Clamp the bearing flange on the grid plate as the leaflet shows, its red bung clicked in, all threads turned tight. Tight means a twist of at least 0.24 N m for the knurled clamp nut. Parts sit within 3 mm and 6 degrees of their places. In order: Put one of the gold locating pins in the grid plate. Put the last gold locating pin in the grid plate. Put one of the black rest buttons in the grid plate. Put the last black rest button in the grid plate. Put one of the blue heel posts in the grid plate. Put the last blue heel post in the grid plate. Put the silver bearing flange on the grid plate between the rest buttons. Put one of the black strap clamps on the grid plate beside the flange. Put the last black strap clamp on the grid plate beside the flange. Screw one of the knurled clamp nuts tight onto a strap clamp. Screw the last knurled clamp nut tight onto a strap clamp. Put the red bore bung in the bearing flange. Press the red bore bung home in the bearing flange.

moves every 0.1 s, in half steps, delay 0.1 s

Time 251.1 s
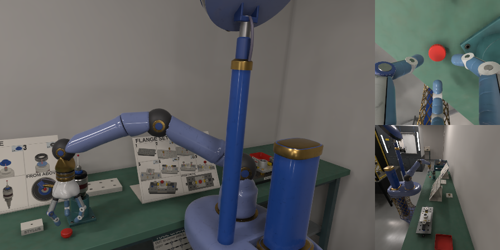C513 R405640468500600500557500582052t500466647i530517646m471517646e482552477

R487534501
R490544501
R497544501
R502538501
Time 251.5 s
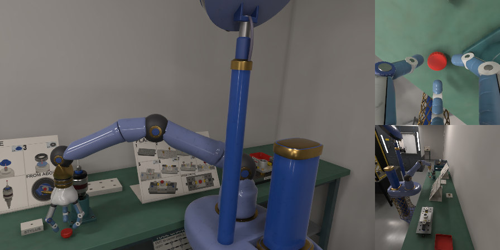C513 R404649468500600500557500582052t500466647i530517646m471517646e479558477

R500528500
R500514500
hold
hold
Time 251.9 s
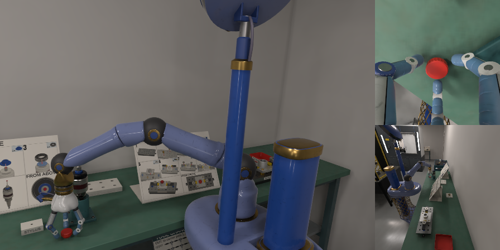C513 R404653468500600500557500582052t500466647i530517646m471517646e479559477

Rt500503500i498499500m502499500
Rt500505500i496498500m504498500
Rt500505500i496498500
Rt500505500i496498500m504498500
Rt500505500i496498500m503498500
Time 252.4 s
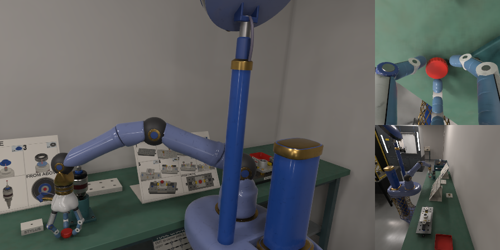C513 R404653468500600500557500582042t500472647i526515646m475515646e479559477

Rt500505500i496498500m503498500
Rt500505500i496498500m503498500
Rt500501500i496498500m499500500
Ri496498500m499500500
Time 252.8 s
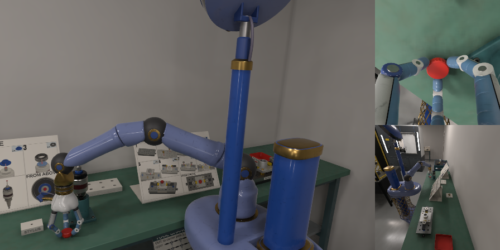C513 R404653468500600500557500582035t500476647i522513647m476514647e479559477

Rt500505498i496498498m505497498
Rt500511496i491495496m513493495
Rt500513495i488493494m516491494
R500498500m514491494
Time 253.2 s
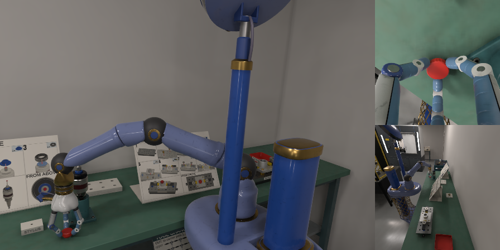C513 R404653468500600500557500582033t500478646i521512646m477514646e479559477

R502482501
R508464503
R532456509
R559456516
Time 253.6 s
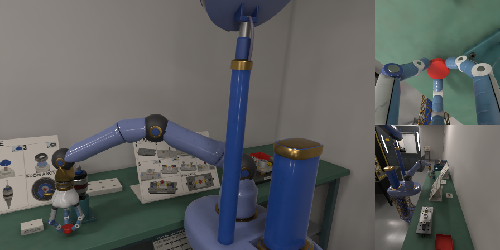C513 R407647469500600500557500582032t500478646i521512646m477514646e482552477

R577452520i487493494m514490493
R585446523t500513495i485492493m516489493
R588442525t500514494i483491492m518488492
R590444526t500515493i483490491m519488490
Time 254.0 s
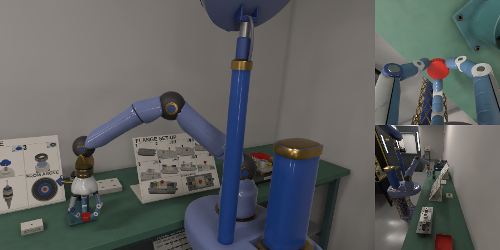C513 R424635473499600500557501582032t500478646i520512646m477514646e496533480

R591446529
R590450533
R590458540
R590466549
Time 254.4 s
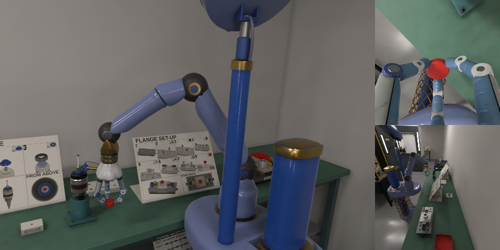C513 R444624481499600500557501582032t500478646i520511646m478514646e514518484

R587478557
R584488565
R583494571i483492492m519487491
R582498573
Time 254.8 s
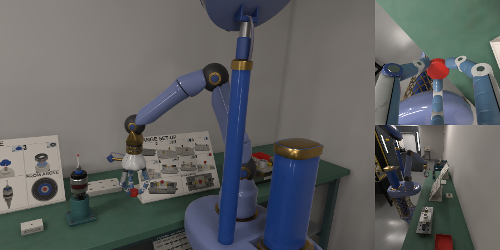C513 R463621494499600499557501582032t500478646i520511646m478514646e530511488

R582500573501500498500
R579500573
R579500573
R581500574
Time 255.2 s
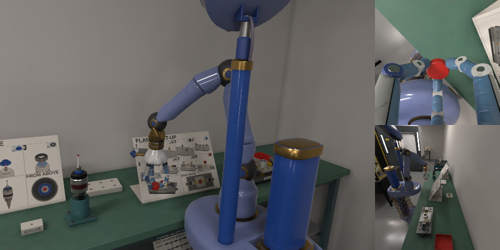C513 R481621510499600499557501582032t500478646i520512646m477514646e543508491

R581500574
R580500572
R581500574
R581500574504500498500
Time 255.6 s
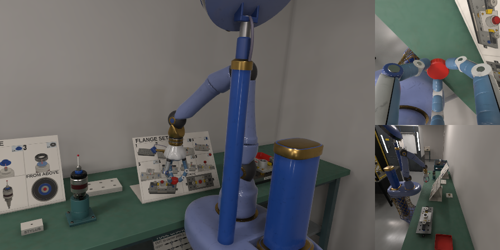C513 R499621526499600499557502582032t500478646i520512646m477514646e552507491

R581500574
R581500574
R581502574
R581500574
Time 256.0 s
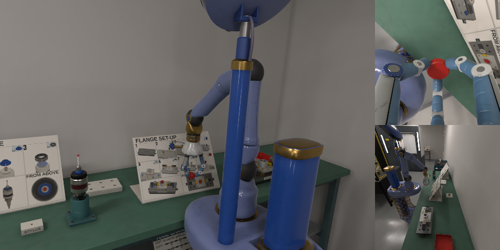C513 R516621542499600499557501582032t500478646i520512646m477514646e556507492

R581500574
R583500575
R581500574
R581500574
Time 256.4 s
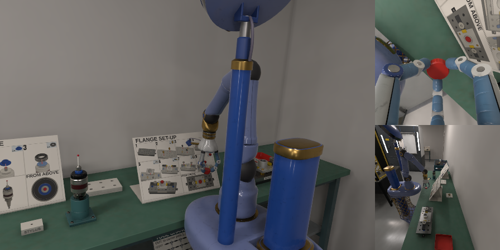C513 R534621557499600499557501582032t500478646i520512646m477514646e553508497

R583500575
R583500575
R583500575
R583500575
